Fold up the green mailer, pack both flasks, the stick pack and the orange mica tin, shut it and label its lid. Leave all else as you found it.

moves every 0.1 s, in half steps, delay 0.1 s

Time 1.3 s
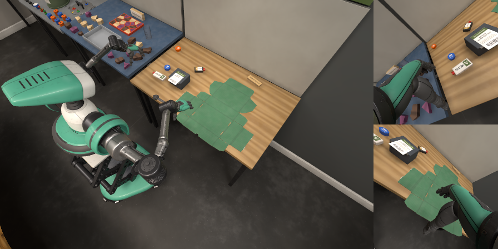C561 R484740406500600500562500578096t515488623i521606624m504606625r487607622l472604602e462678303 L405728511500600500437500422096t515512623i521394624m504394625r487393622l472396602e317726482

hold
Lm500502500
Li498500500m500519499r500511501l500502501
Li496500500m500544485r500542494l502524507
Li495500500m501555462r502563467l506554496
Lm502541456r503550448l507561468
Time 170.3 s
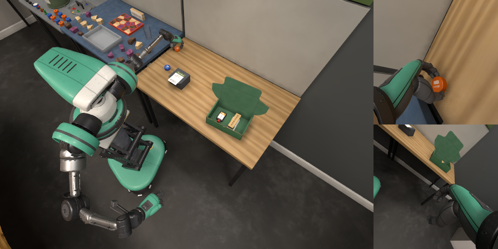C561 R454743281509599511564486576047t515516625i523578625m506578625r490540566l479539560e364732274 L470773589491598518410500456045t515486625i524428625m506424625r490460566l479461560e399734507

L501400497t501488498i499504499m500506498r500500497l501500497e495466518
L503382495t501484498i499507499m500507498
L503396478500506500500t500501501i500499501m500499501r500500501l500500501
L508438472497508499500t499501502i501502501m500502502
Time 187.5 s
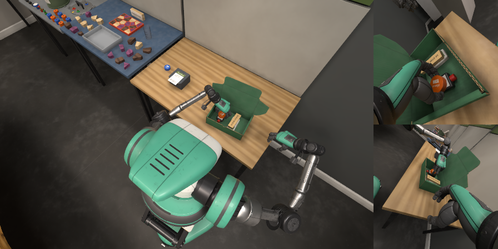C561 R611743354491599511439486578047t515516625i523578625m506578625r490540566l479539560e601732264 L550767421508599512415500553043t515486624i524427625m506427625r490457556l478459551e455739393

Rt500493501i500508502m500505501r500499505l500500501
Rt500484500i499518501m499514501r499501524l501498514
Rt500478499i498520500m498522501r496528550l499510538
Rt500479497i498518497m498522499r496561549l495542546
Ri498511498m499515499r498559528l491561528
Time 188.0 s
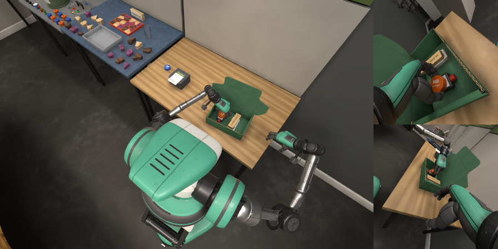C561 R611743354491599511439486578085t515497625i522599626m505596627r488551607l479541589e601732264 L550767421508599512415500553043t515486624i524427625m506427625r490457556l478459551e455739393

Rt500494499r501540505l495551505
Ri500503499r501516498l499525494
Rl501508496
R502498506499504504500t500510501i500491501m500496499r500496499l500490504 Lt501489499i499506499m501506498
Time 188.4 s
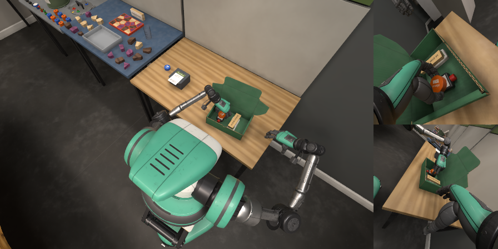C561 R611743354491599511439486578096t515488623i521606624m504606626r488604622l472600605e601732264 L550767421508599512415500553043t515486624i524427625m506427625r490457556l478459551e455739393

R509496522499514515500t500511501i500488501m500490499r500488500l499488504 Lt500498500i500501500m500501500
R516494537499522523500t500513501i500488501m500488500r500488500l499488503 Lt500501500i500499500m500499500
R518494542499526528500t500513500i500489500m500487500r500488500l499490500 Lt500501500i500498500m499498500
R518494542499526528500t500513500i500488500m500487500r500488500 Lt500501500i500498500m500498500
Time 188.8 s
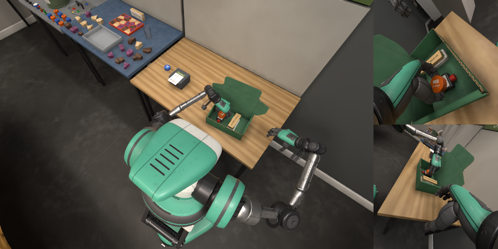C561 R613743358483598511447481583082t515499624i521594625m504597625r488595622l473584611e601733268 L550767421508599512415500553046t515487624i524426625m506427625r490457556l478459551e455739393

R518494541499526528500t500512500i500489500m500488500r500488500 Lt500502500i500497500m500497500
R518494541499526528500t500512500i500488500m500488500r500488500 Lt500506500i500491500m500491500r500502502l500501502
R517494539499526528500t500510500i500490500m500488500r500489500l500497500 Lt500508500i500488500m500488500r500503504l501503503
R518494541501528527500t500503500i500497500m500499500r500495500l500499500 L497504499502500499500t500505500i500491500r500502507l500502505
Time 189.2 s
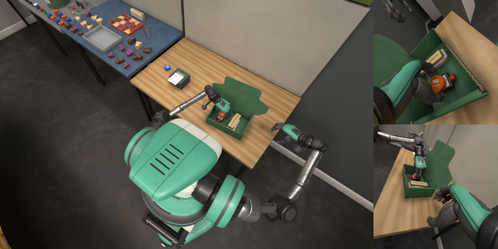C561 R616741368464592515471474592047t515516624i521578626m504579625r488578622l472578609e600734276 L550767421507599512415500553057t515491624i524419626m506420626r490458557l478459552e455739393

R518496541501528527500t500498500i500499500m500499500r500499500 L492520494509500495500t500501500
R518494541499526528500t500502500i500498500m500497500r500499500l500498500 L489532491512500492500r500501503l500500502
R515494539498526526500t501511498i500493499r500498500 L492532494r500500502l501500502
R515494539498526526500t500501500i500498500m500499500r500499500l501499500 L497526499r500500502
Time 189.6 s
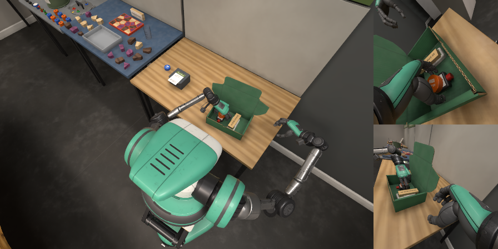C561 R619740377450584522495472596040t515519624i521574625m504575625r488574622l472576609e600735282 L549772420511598517415500553066t515494624i524413626m506413625r490460563l478461557e451743391

R517496539499526528500t500502500i500498500m500499500r500499500l501500500 L500524500r500500502l501500502
R519496540499526528500t500497501i500502500 L498528501m501500500r500500502l500500502
R518496542499528528500i500501500 L499528503
R518498542499528528500t500499500 Lt501500500
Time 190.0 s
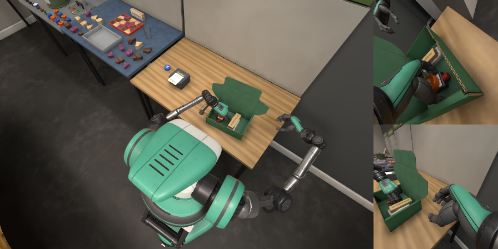C561 R622739385440573532519474595036t515522624i521572625m504573625r488573622l473575609e598736286 L549773419513598517415502553066t514494624i523414625m506413625r490460566l479461559e451744391

R518500542499526528500 Li501498500
R518498542499526528500
R516498543499526528500 Li502497501
R518498542499526528500 Lt502499500
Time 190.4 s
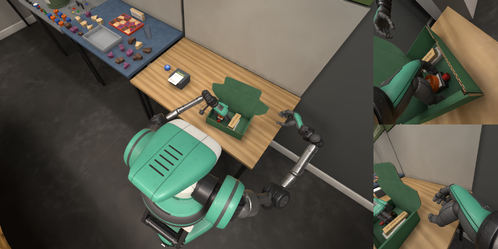C561 R625738393433561543541482589037t515521624i521572625m504573625r488573622l473575609e597737290 L549773419513598517415502553066t514494624i523414625m507413625r490460566l478461560e451744391

R516498543499526528500
R514498544499528528500
R511498545499528528500
R495500548498524526500 L498528501i502496501
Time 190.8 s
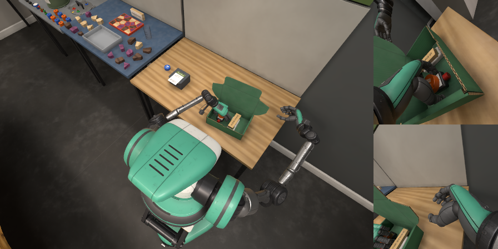C561 R628737402432548556560493579037t515521624i521572625m504573625r488573622l473575609e595738294 L549773420514598517415503553066t515494624i523414625m507413625r490460566l478461560e451744391

R462500552499516517500 Lt501499501i502496500
R442500548499510511500
R461502530 Li502495500
hold
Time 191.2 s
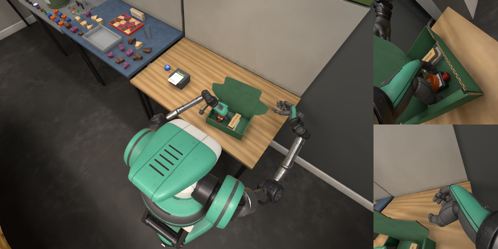C561 R620736412434541563569501572037t515521624i521572625m504573625r488573622l473575609e593741296 L549773420513598517415502553065t515494625i524414625m507413625r490460566l478461560e451744391

R503502503
hold
R496502501 L498530501i502495500
R480506498498500501500 L498534501t502499500
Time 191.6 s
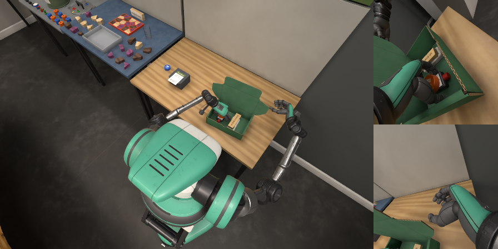C561 R619736412434541563569500572037t515521624i521572625m504573625r488573622l473575609e593741295 L549773420513598517415502553065t515494625i524414626m507413625r490460566l478461560e451744391

R468506485502500499500e500518466 L498536501i502494500
R461504464514500491500e493532439 L498538501
R461504452521498487500 Lt502500500
R460506456519494487500
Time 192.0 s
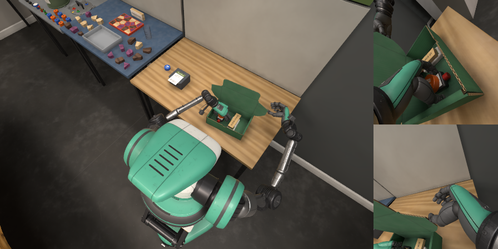C561 R612736405436539566569491572035t515523624i521572625m504573625r488573622l473575609e591747285 L549773420514598517415503553065t515494625i523414625m507413625r490460566l478461560e451744391

R460508473512488492500t500498500
R460506492503482497500 Li502493500
R461504509494476500500t501496501
R463500523489472504500
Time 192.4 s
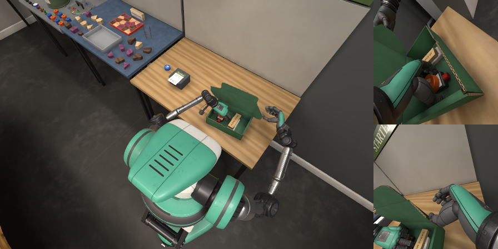C561 R603736401430539560560486579034t514524624i521572625m504573625r488573622l473575609e589749282 L549773420514598517415503553066t515494624i523414625m507413625r490460566l478461560e451744391

R466500532485470505500t502495501 Li503493500
R470500537485470505500 Li503492500
R471498539487468504500 Lt503499500
R472498537491466503500
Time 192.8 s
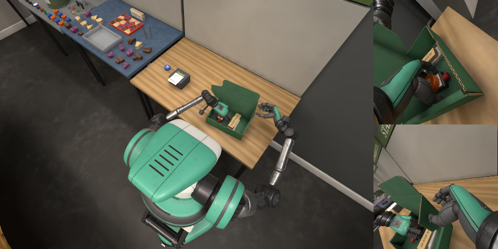C561 R595736407418541539541496591038t514520624i521572625m504573625r488573622l473575609e591744294 L549773420514598517415503553066t515494624i523414625m507413625r490460566l478461560e450744391

R471500535494468502500t503498500
R470500531498472501500
R475500525499476498500t503500500 Li503492499
R486502515t503501500
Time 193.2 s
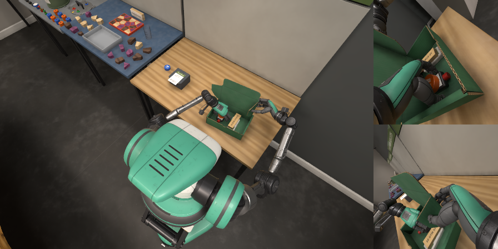C561 R589735411411541519520498598040t515518624i521572625m504573625r488573622l473575609e590737307 L549773420514598517415503553066t515494624i524413625m507413625r490460566l478461560e450744391

Rt501504500i500498500r500497500l500497500
Rt501509499i500496500m500498500r500495500l500494500 Li503492500
Ri500496499r500495500
Ri500495499r500496500l500496500 L498536501
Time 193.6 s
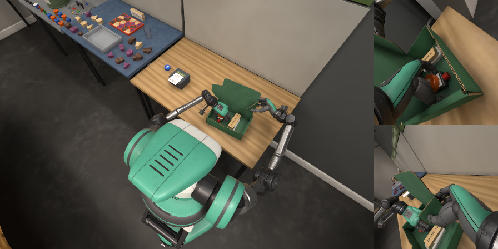C561 R588735412411542518519498598036t515521624i521572626m504572625r488569622l473570609e590737308 L549773420513598518415502553066t515493624i524413625m507413625r490460566l478461560e451744391

R502504506499504503500t500507499i500494499m500498500 Lt503500501
R500504506499508503500t500506499
R500504506500512500500r500499500l500499500
R501504508500516500500t500506499i500495499r500498500l500498500 Li502492501
